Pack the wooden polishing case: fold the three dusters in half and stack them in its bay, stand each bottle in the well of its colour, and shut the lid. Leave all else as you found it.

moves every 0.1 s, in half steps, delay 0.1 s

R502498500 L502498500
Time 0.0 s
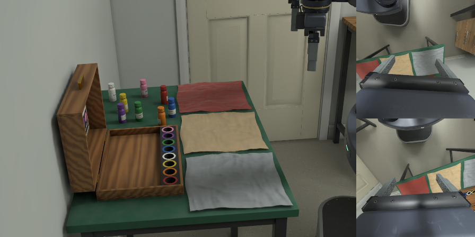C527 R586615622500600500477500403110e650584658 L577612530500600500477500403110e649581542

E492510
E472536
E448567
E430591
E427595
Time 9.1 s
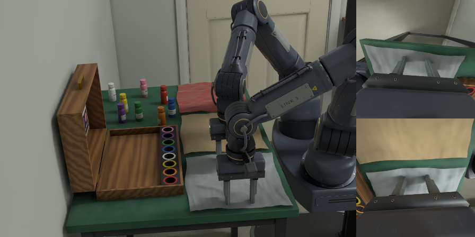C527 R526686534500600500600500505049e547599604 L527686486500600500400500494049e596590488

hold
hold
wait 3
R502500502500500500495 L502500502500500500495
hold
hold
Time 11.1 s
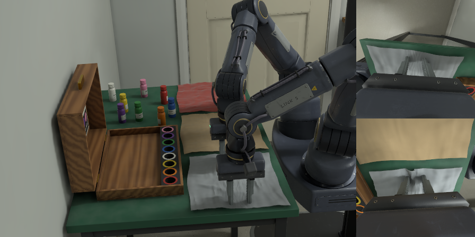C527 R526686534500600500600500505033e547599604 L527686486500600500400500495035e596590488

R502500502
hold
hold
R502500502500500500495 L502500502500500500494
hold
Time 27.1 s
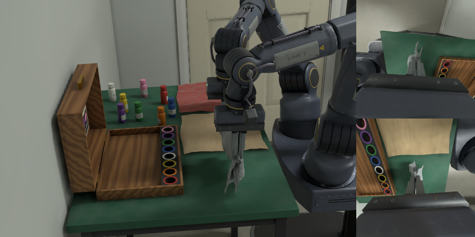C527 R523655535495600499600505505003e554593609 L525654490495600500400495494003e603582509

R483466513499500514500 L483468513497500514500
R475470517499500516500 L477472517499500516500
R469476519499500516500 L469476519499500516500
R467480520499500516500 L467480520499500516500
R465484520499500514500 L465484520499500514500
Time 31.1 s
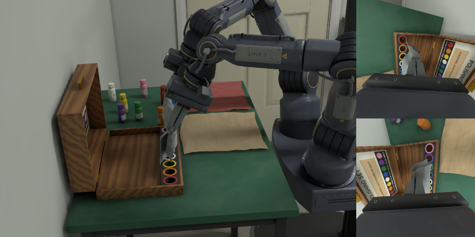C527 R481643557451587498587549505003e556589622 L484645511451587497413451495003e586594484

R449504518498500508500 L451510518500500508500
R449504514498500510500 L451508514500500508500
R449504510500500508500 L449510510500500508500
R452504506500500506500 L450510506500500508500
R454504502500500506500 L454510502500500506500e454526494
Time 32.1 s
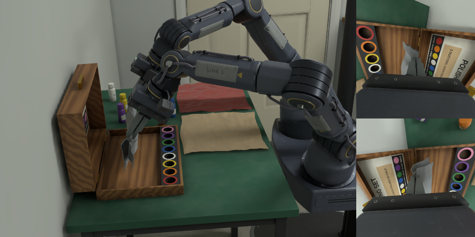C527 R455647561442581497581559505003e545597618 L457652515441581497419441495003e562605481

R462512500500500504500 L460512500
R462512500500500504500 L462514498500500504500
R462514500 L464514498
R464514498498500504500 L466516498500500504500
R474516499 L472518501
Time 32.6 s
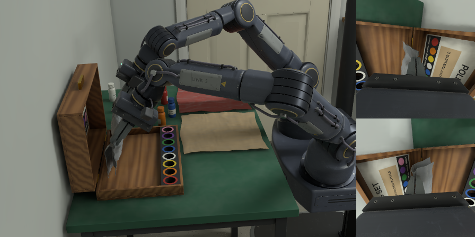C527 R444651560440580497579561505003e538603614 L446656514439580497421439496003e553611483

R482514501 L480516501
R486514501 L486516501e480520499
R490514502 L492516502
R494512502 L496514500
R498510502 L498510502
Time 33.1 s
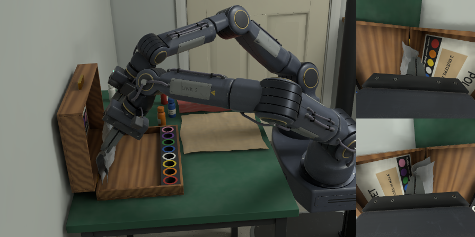C527 R438655560439579496579561504003e535607612 L440661514439579497421439496003e548615483

hold
hold
hold
hold
L502498500
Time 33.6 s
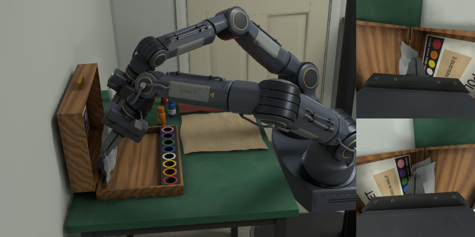C527 R437657560439579496579562504003e534607612 L440663514439579497421439496003e547616483

hold
hold
hold
hold
hold
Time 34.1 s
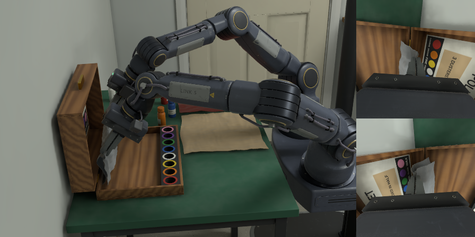C527 R437657560439579496579562504003e534607612 L440663514439579497421439496003e547616483

hold
hold
R508502502 L508502502
R514506503 L512504503
R520508503500500500500 L518506501500500498500
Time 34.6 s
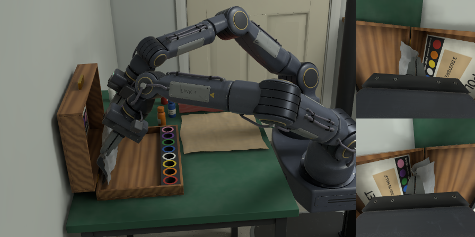C527 R438657560439579496579561504003e535607612 L440663514439579497421439496003e548616483

R522510503500500498500 L520510503
R524512503 L520510503
R524514503 L520510503
R522512503 L520510503
R522512503500500498500 L518512501
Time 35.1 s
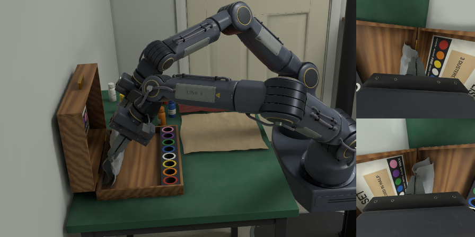C527 R443661560439579496579561504003e537604614 L445666514439580497421439496003e551614481

R522514503 L518510501500500498500
R522514503 L518510503
R522514503 L518510503
R520514503 L516510503
R518512503 L512508503
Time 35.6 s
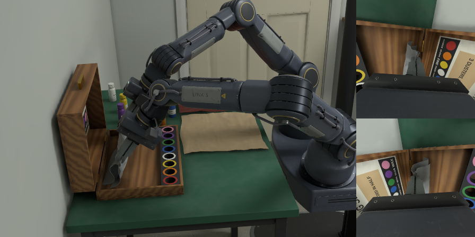C527 R449665560440580496580560504003e540601615 L450669515440580497420440496003e554613480

R514508503 L510506502
hold
hold
hold
hold
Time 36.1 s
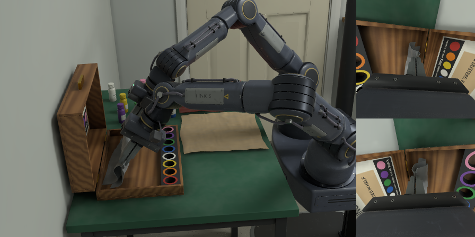C527 R451667560440580496580560504003e541600616 L451671515440580497420440495003e555612479

R506504502 L506500502
R512508503 L512504503
R518512503 L516508503
R520514501 L516510501
R520514501 L518512501
R520514503 L518512501e506502494
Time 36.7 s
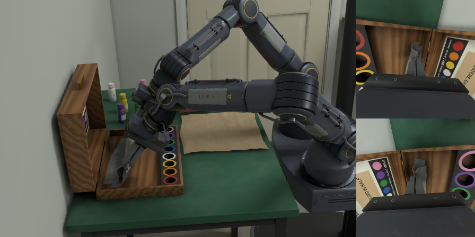C527 R454670561440580496580560504003e542599616 L454673515440580497420440496003e556611479

R520514503 L518510503e504502494
R522516503 L518510503e506500496
R522516503 L518510503
R520516503 L520512503
R520516503 L518512503
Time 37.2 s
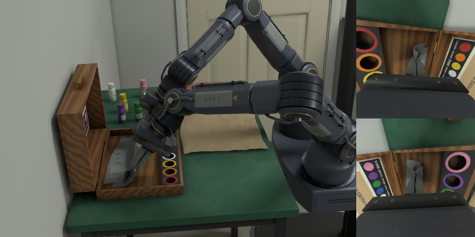C527 R460675561440580496580560504003e545597616 L459677515440580497420440496003e559610478

R520516503 L518512503
R520514503 L518512501
R520514503 L516510501
R518512501 L516510503
R514508501 L512506503
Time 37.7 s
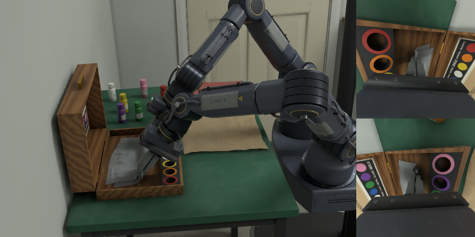C527 R465679561440580496580560504003e547596615 L463680515440580497420440496003e561609477

R508504502 L508502502
hold
R502500502
hold
hold
L504498500
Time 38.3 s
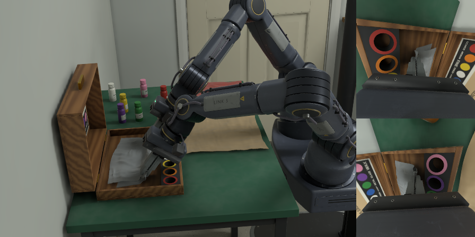C527 R467681561440580496580560504003e547596615 L465682515440580497420440495003e562608477

L510496500
L514496503
L516496503
L514496503
L512496503
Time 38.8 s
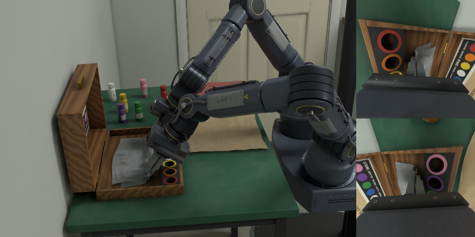C527 R467681561440580496580560504003e547596615 L467681516440580497420440496003e564607478

hold
L504498500
hold
hold
R498496502500500500510 L498496502500500500510
R496494502500500500515 L496494502500500500515
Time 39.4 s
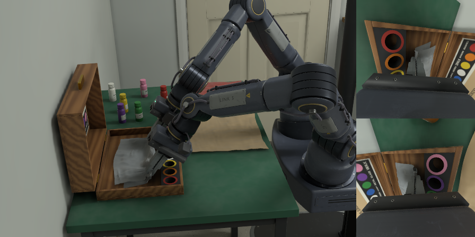C527 R467681561440580496580560504003e547596615 L468681516440580497420440496003e565606478

R494494502 L496494502
R496494502 L496494500
L498494500
L500496502
hold
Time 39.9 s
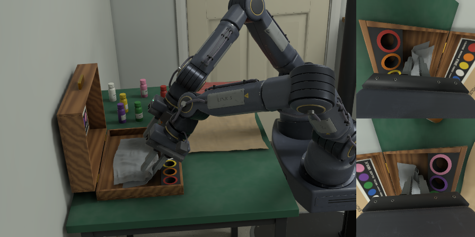C527 R465680561440580497580560504018e547596615 L467680515440580497420440495018e564607478

hold
hold
R506494500 L506494502
R510490500 L510490502
R514488503 L514486501
R518486503 L518484501
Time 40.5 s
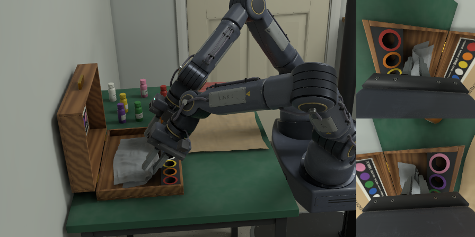C527 R466679561440580496580560504018e547596616 L468679516440580497420440495018e565606478

R518482503 L518484503
R518482503 L518482505
R520482503 L520480503
R522478503500500498503 L524478501498500498504e520490501
R528472501500500496500 L530474503500500496500e524488501
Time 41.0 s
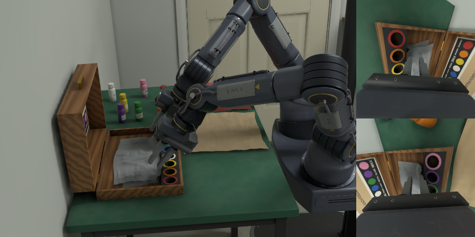C527 R471674562440580496580560504018e551593618 L473674516440580497420440495018e571602479

R534468502500500494505 L534468504500500494505
R536466504500500492500 L536466504500500492500
R534468504500500490506 L536466504500500490500
R526472503500500492500 L530472503500500492500
R520478503500500494500 L524478503500500494500
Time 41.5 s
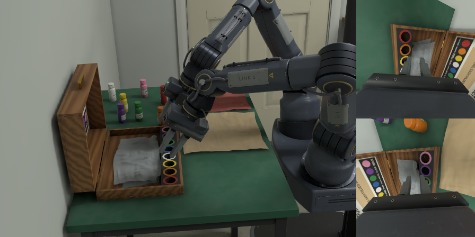C527 R479666562446584497584554505024e555590622 L482666516446584497416446495023e579597481

R514488503 L514488503
hold
hold
hold
R517500517500500494504 L519498515500500494505
R536500534501500488509 L539498532501500488511
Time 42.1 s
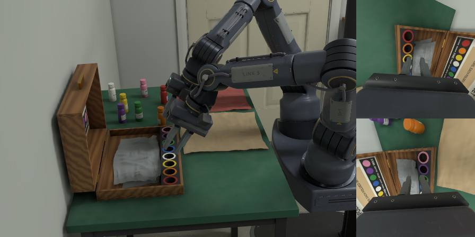C527 R482664562448585497585552505024e557589624 L484664517448585497415448495023e582596482

R554500549501500484500 L556498547501500482500
R565502559501500478516 L566502553501500478517
R569502563501500476500 L567502557501500478500e494498508
R569502563501500476508 L567502559501500476506
R565502561501500476500 L565502557501500476500
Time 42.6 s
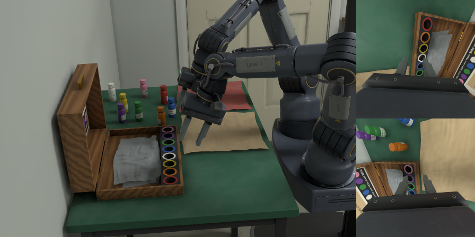C527 R496665575463593498593537505040e564586636 L498665529463593498407462495040e583594486

R561504559503500476503 L561504557501500476504
R555510555503500476500 L554510553501500476500
R550516550501500478503 L548516548501500478500
R546522548501500480500 L544522546501500480500
R544528546503500480504 L542528544501500480506
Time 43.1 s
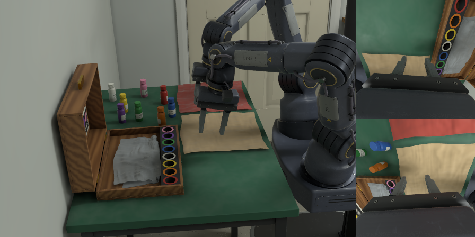C527 R511667590483599499598517506052e572585646 L514667543484599499402484494050e575595487

R540536544503502480500 L538536542501500482500
R536538538501502482500 L534538538501500484500
R527538527501500488500 L525538527503500488500
R513536515 L515538515e468518498
R506532504500500498500 L506532504500500498500
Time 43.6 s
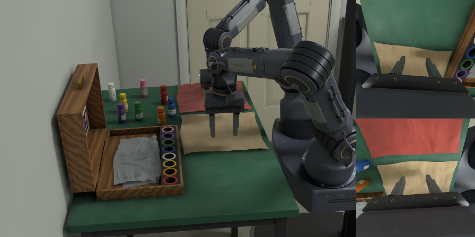C527 R521677601499600500600501505056e574585650 L523677554499600500400499494056e564599489

R502528502500500500503 L502526500500500498503
R502526502 L502524500
R502522500 L502524500
R502520498 L500520500
R502516500 L500516500
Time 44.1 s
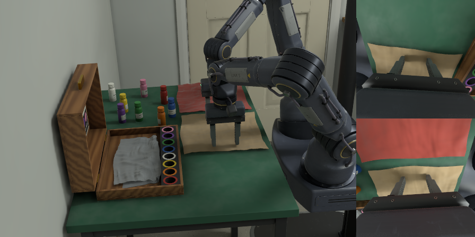C527 R522685602500600500600500505058e570585648 L524685554501600500400501494059e559602489

R500508500 L502508500
R500504500500500500497
hold
hold
hold
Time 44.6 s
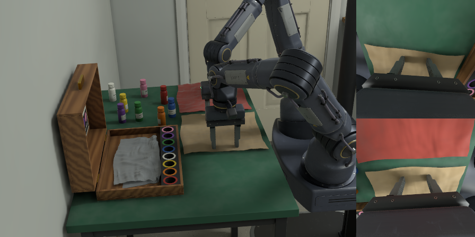C527 R522686601500600500600500505056e569586648 L523686554500600500400500494058e558602489

hold
R502504500500500500497 L502504500500500500495
hold
L502504500500500500495
hold
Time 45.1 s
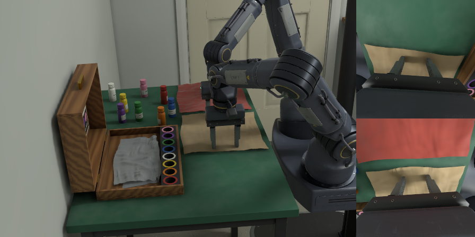C527 R522686601500600500600500505054e569586648 L524686554500600500400500494054e558602489

hold
hold
R502504500500500500494 L502504500500500500494
hold
hold
hold
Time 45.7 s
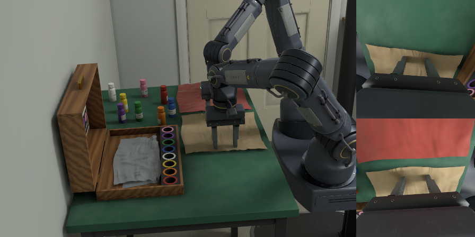C527 R522686601500600500600500505054e569586648 L524686554500600499400500494049e558602489

hold
hold
R502504500500500500494 L502504500502500500494
hold
hold
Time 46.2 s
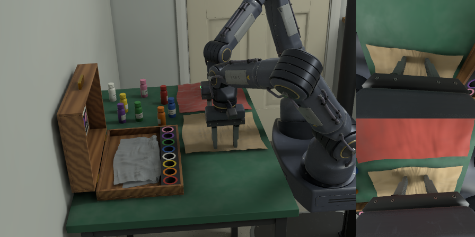C527 R522686601500600500600500505044e569586648 L524686554500600500400500494049e558602489

hold
hold
hold
R502504502500500500495 L502506500500500500495
hold
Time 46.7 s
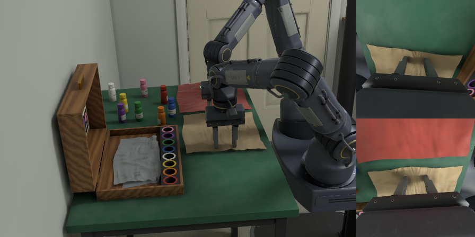C527 R522686601500600500600500505044e569586648 L524686554500600500400500494040e558602489

hold
hold
hold
hold
R500506500500500500494 L502506500500500500494
